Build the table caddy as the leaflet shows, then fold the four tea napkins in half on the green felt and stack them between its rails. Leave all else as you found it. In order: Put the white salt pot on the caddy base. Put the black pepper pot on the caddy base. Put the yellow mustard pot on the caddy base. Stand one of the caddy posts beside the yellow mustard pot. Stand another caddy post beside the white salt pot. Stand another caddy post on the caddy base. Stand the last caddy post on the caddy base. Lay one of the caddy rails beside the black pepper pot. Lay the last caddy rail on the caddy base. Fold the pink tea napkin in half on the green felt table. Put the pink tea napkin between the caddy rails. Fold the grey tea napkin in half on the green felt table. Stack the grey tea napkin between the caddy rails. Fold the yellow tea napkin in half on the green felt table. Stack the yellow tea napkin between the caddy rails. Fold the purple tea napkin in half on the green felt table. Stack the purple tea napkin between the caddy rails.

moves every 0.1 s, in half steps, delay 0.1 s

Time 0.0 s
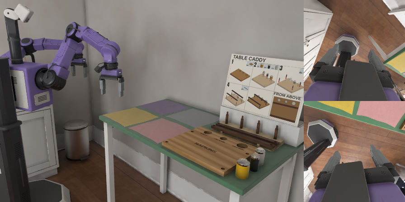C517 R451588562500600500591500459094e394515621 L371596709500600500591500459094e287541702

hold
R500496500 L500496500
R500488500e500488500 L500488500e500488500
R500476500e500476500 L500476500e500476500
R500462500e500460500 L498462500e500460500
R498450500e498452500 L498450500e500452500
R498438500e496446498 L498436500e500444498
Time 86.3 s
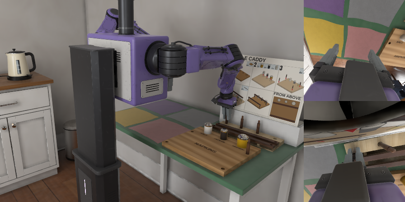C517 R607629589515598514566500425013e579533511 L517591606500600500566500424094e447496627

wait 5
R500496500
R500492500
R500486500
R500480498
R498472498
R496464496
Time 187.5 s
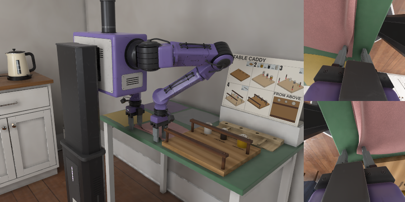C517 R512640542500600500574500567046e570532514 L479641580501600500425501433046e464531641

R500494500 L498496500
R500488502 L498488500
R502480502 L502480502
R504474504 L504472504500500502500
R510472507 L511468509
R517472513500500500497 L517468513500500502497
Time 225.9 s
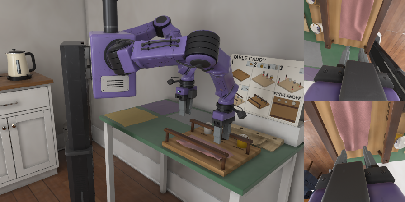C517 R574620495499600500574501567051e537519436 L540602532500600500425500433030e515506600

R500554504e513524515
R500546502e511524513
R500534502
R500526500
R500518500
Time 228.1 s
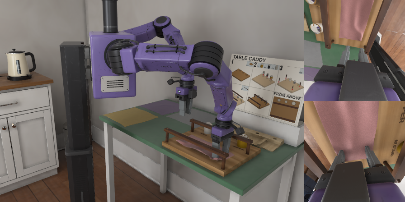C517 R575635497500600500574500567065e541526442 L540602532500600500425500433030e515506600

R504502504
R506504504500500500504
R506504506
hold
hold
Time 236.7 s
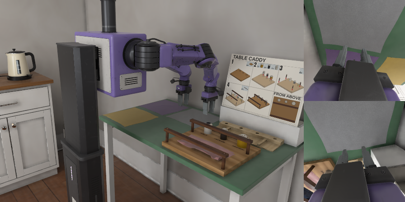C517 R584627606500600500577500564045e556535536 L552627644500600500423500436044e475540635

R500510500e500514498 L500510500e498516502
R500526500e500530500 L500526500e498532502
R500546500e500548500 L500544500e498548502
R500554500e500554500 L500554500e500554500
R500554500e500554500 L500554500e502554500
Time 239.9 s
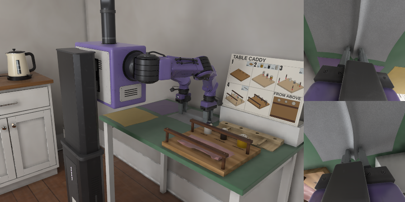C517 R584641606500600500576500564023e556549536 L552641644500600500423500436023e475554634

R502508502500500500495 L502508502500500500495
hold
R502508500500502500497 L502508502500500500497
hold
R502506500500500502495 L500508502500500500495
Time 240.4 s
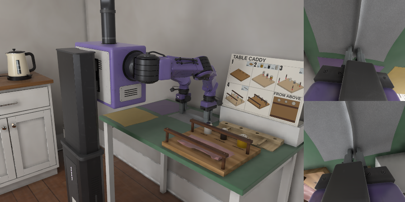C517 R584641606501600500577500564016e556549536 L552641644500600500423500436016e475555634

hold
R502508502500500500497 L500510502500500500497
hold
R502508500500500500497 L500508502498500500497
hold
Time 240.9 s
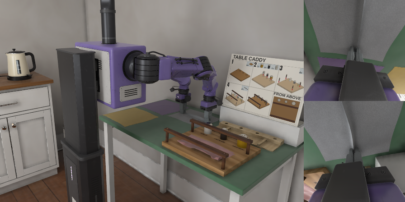C517 R584641606501600500577500564002e556549536 L552641644500600500423501436002e475554634

hold
hold
L500510502500500500497
hold
L500508502
L500508502500500502504
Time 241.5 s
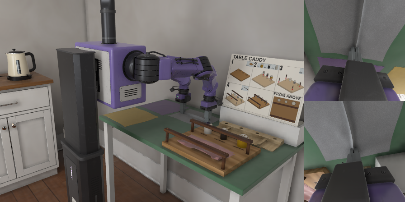C517 R584641606500600500577500564002e556549536 L552641644500600500423500436002e475555634

hold
hold
L500508502500500500500
hold
hold
hold
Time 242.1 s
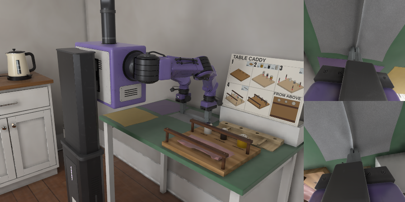C517 R584641606500600500577500564002e556549536 L552641644500600500423500436002e475554634

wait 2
R502502500 L500504502
R502498500 L500498502
R502488502 L500490502
R500478502 L498480500
R498464500 L498466500
R498456498 L496456498500498500500
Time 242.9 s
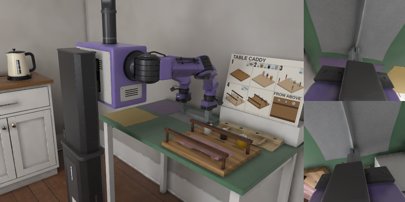C517 R584640606500600500577500564002e556547536 L552640644500600500423500436002e474553635

R498448498 L496448498
R498444498500498502500 L496444498
R498440500 L496440498
R496436498 L494436496e487466519
R496432498500498500500 L494432496
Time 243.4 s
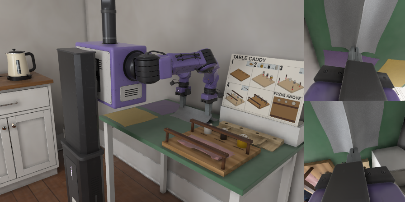C517 R583629606500600500576500565002e558539533 L551629644500600500424500435002e472545638

R496432498 L494432496500498500500
R494438496e505466484 L492438496
R492446494e505472484 L490448493
R487462491 L487462491
R483478489500498500500 L483476487498498502500
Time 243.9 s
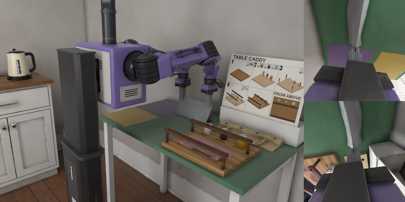C517 R582615605500600500576500565002e559531529 L549615643500600500424500434002e468537642

R479496483 L477496483
R475512479 L471512479
R469524476 L467526474
R462532470 L462532470
R460532466 L460532464500498500500e475502519
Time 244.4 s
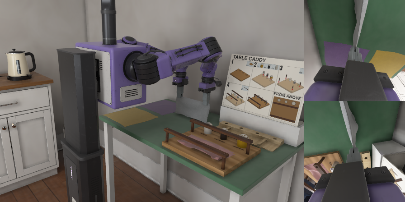C517 R578614602500600500575500566002e561527525 L544614639500600500425499434002e465534645

R456530464 L456530462e479498517
R456526460 L454526460e477498517
R452524458 L452524458
R452524456e509492474 L452524456
R452524456 L452524456
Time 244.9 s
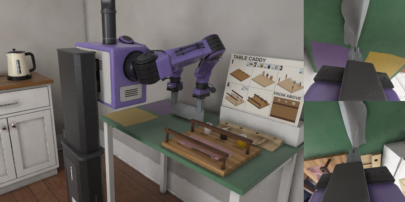C517 R568620594500600500575500566002e562524520 L535620631500600500426500433002e460533648

R452526458 L452524458
R454526460 L454526460
R456526462 L456526462e486502509
R458528462 L458530462
R460530464 L460530464
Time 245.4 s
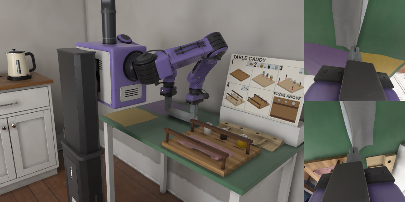C517 R558626585500600501575500566002e563522516 L525626622500600500426500433002e457531650

R460532464498498502500e504504494 L460532464
R460532466e504506496 L460532466
R460532466e502508500 L460532466
R462532468500500500500e500504502 L462530468
R464530468e500504502 L464530468
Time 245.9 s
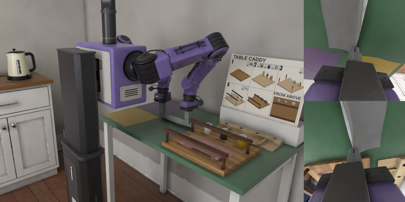C517 R550633577499600500575501567002e564523515 L516633614500600500426500433002e456533651

R466528470e500504504 L466528470
R468526472e500504504 L468526472
R473522477e500504504 L473522475
R479516481 L479516481
R483512487 L485512487
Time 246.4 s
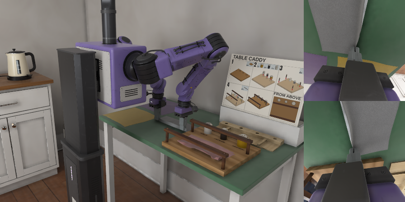C517 R543639570499600500575500567002e564523516 L509639608500600500426500433002e457535651

R489508489 L489508491
R494506494 L492506494
hold
hold
hold
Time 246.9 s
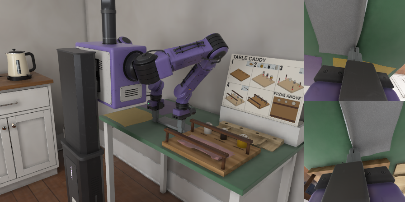C517 R540641568499600500575500567002e564524516 L507641605500600500426500433002e457535650

R496500496500500500510 L496500496500500500510
R492500492500500500516 L492500492500500500516
R487498489 L487500489
R485498487500500500506 L485500487500500500506
R483498485 L483498485
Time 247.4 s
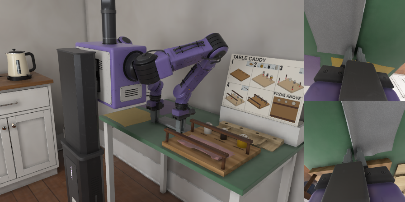C517 R539641567499600500575501567018e564523516 L506641605500600500426500433018e457535650

R481498483500500500506 L483498483500500500506e500502500
R481498483 L483498483
R483496485 L483496485
R487488491 L487488491
R494478496e499488488 L494478496
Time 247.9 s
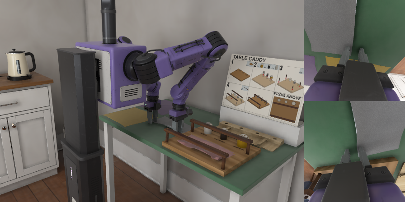C517 R535640564499600500575500567030e563522516 L502640601500600500426500433030e457534650

R498468498e499482482 L498468498
R500462500e497478480 L500462498
R500462500e497478480 L500462498
R500470500 L498470500
R500482500 L500482502
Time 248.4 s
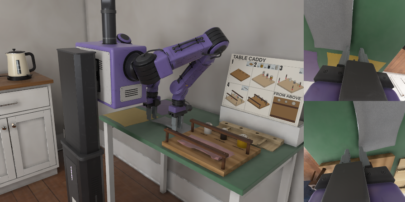C517 R535634563499600500575500566030e563517513 L501634600500600500426500433030e455530651

L500492500
R500498500
hold
hold
R502502502 L502502502
R506506506500500498500 L506506506
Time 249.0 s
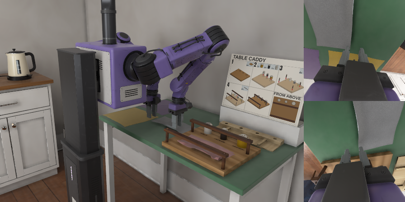C517 R535631563499600500575500567030e563516511 L501632600500600500426500433030e454528651

R513510511502500498500 L513510511502500498500
R517514515502500496500 L517512515
R521516517504500496500 L519516517504502496500
R519520517504500496500 L517520515504502496500
R517522513 L515522513
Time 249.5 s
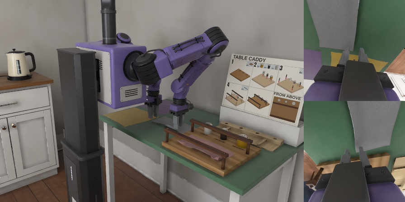C517 R537634566501600501575498566030e563518513 L504634603501600501425501433030e455530651

R513524511 L513522511e506520500
R508522506500500498500 L506520506e502518502
R504518504 L504518502
R500512500 L500514500
R500510500 L500510500
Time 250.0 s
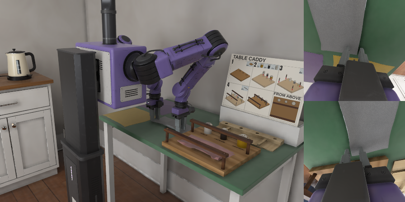C517 R540638568503600502575496567030e563521516 L506638605502600502425503434030e456533650

hold
hold
R500500500
hold
hold
L500502500
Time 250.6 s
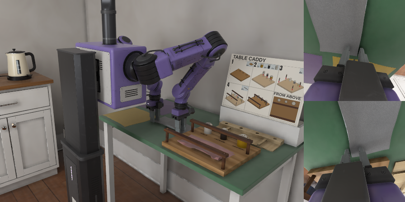C517 R540640568503600502575496567030e563522517 L506640605502600502425503434030e457534650

R500502500
R500504500 L500504500
R500506500 L500504500
L500506500
R500504500 L500506500
R500504500500500500497 L500506500500500500497
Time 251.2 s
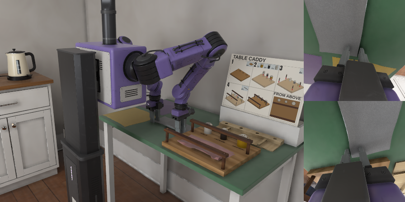C517 R540640568503600502575496567030e563522517 L506640605502600502425503434030e457534650

R502506502 L502506502
R504504504500500500495 L504504504500500500495
R504504506 L504504504
R504504506500500502495 L504504506500500500495
R506504506 L506504506
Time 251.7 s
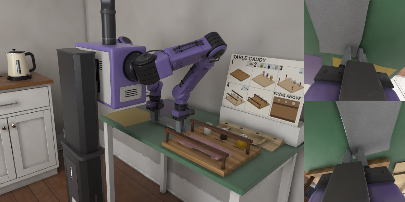C517 R540641568503600502575496567022e563523518 L507641605502600502425503434023e457535650

R508504506500500500495 L506506508500498500495
R508504506 L506504508
R508504506500500500495 L506504508500500500495
R508506506 L509504510
R508506506500500500497 L509506510500500500497
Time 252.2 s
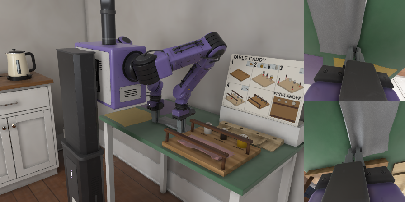C517 R541641569503600502574496567011e563523518 L507641606503600502425504433011e458535650

R508506506
R508506504 L502506508500500500497
R508504504
R506504502500500500497 L500506506500500502500
hold
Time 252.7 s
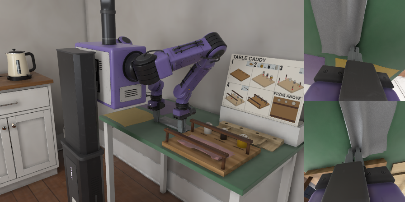C517 R542641570503600502575496567009e563523518 L509641607503600502425504434002e457535650

L500506504500498502497
hold
R504508500500500500497
L500506504502500500504
hold
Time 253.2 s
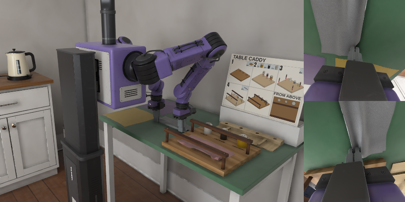C517 R542640570503600503575496567007e563523518 L509641607503600502426503433002e457535650

hold
L500506504500500502500
hold
hold
hold
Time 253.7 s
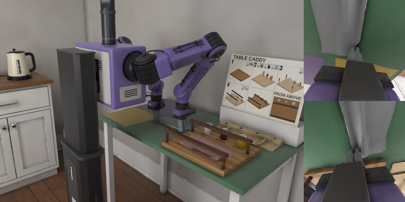C517 R542640570503600503575496567007e563523518 L509641607503600502425504434002e458535650

R506506500498500500500 L500502506
R506500500 L500496506500500502500
R506494502498500502500 L500488506
R506486500496500502497 L502480506498500504500
R506474500496500502500 L502470504
R506462500496500502500 L502460506498500504500
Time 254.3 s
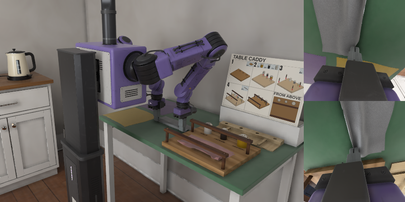C517 R542639571502600502575498567002e563522517 L509639607502600501425503434002e457534650

R506454502496500502504 L502454508
R508450504496500502500 L503448510498500504500e486474503
R510444505 L507444512e482472505
R512440507e499474472 L509438512e482470503
R512434507 L509434514e482466501
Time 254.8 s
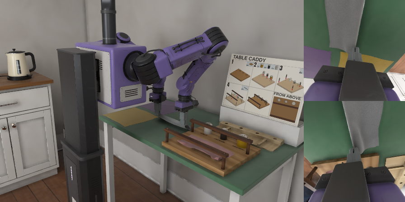C517 R544630571500600500575500567002e562517513 L510629609500600500425500434002e454528651

R514430507 L511430511e482466499
R514426507 L511426511e480464499
R517424509 L511424511e482464497
R517420509 L511420511e482462495
R516416507 L511418511e484462493
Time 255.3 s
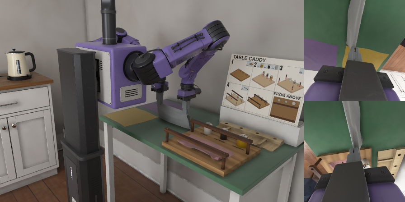C517 R546615573500600500575500567002e561511507 L513614611500600499425500434002e450521651

R514414505 L513414509e483460491
R514412503 L513412509e483462491
R512420501 L510418507e487466489
R512430501 L508430508e487470491
R510446501 L506446506e493478490
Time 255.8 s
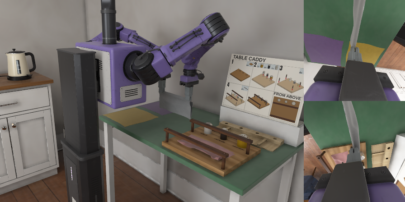C517 R549596575500600500575500567002e558504500 L516596613500600499425500433002e446513650

R508460502 L504460504e498484492
R506478500
L500490502
R502496498
hold
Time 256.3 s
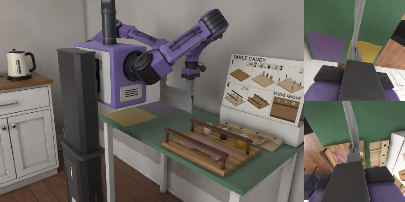C517 R551588576500600500575500566002e557501498 L517588613500600499425500434002e444510648

hold
R502500498
hold
hold
hold
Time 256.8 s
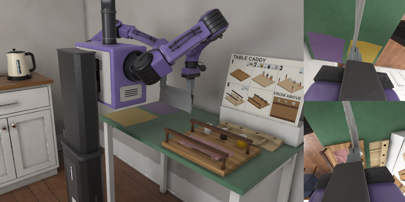C517 R551588576500600500575500566002e557501498 L517588613500600499425500434002e444510648

hold
hold
hold
hold
hold
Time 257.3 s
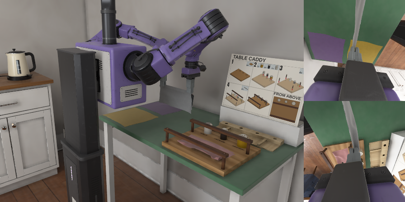C517 R551588576500600500575500566002e557501498 L517588613500600499425500434002e444510648

hold
hold
B500500499
B500500491
B500500476
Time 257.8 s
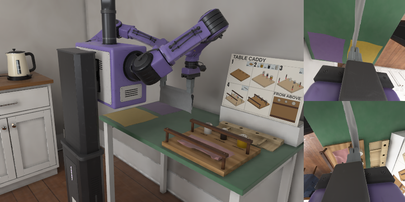C517 R551588576500600500575500566002e557501498 L517588613500600499425500434002e444510648

B500500459
R504500494 L500500498502500502500 B500500445
R504500492 B500500434
L500500498 B500500428
B500500426
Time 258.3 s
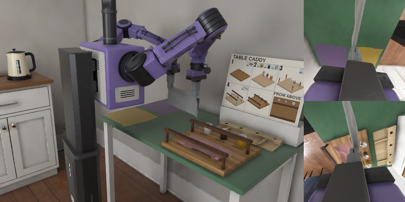C517 R556588559500600500584501554002e551501482 L529588601500600500416500446002e463510647

B500500429
B500500435
B500500446
B500500459
B500500475
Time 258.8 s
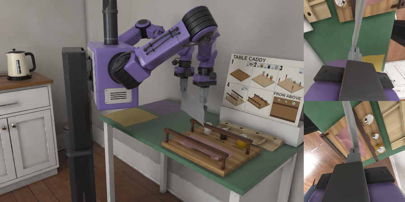C517 R560588531500600500595500533002e536501457 L544588578500600500405500467002e490509639

L498500506
R500500502 L496500508
hold
L498500504
hold
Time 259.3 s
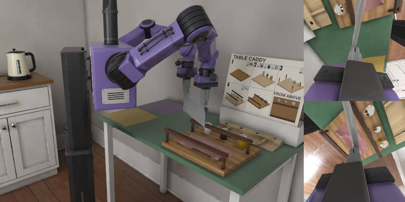C517 R560588526500600500596500528002e532501453 L545588574500600500404500472002e495509637

hold
hold
hold
R510500499500496500500 L506500496500496500500
R522500495500494500500 L511500489500494500500
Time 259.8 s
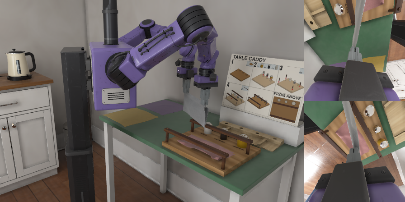C517 R560588526500600500596500528002e532501454 L546588574500600500404500472002e495509637

R540500490500488500500 L521502481500488500500
R555500485500484498500 L531502474500484500500
R571500482500480498500 L540504466500480500500
R583500480500476498500 L546502462500476498500
R591500479500474500500 L550502457500474498500
